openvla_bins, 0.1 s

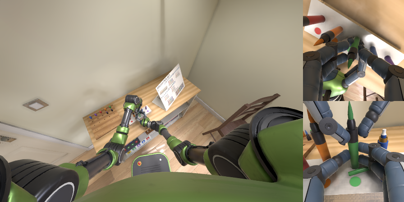R -125 115 966, -59 -62 52, 81 -50 32, 8, tips 0 -12 144, 12 13 146, -12 13 146. L -127 86 933, -10 62 78, 48 -65 58, 16, tips 0 17 145, 12 -15 147, -12 -16 147. Base. Camera 939, 0 -54 -84

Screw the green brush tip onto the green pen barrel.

128 128 128 128 128 128 0 128 128 128 128 128 128 128 128 128 128 128 128 129 127 126 16 128 128 128 128 129 128 128 128 128 128 128 128
